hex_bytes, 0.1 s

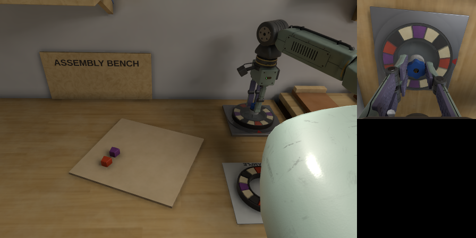R 280 471 784, -1 100 0, 11 0 -99, 29. Base. Camera 543, 2 57 82, 100 -3 0

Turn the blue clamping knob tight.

8008008008007FF80A6D3800800800
